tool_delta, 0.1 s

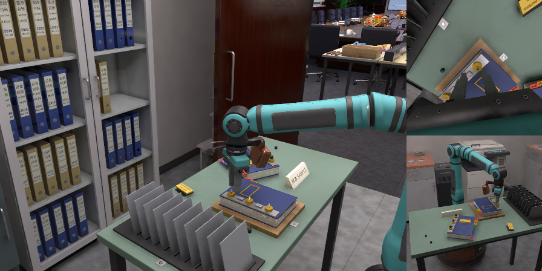R 106 593 1016, 0 100 0, -32 0 95, 32. Base. Camera 695, 0 38 93, 100 0 0

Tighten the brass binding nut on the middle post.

R471459501500501476500 B500500500
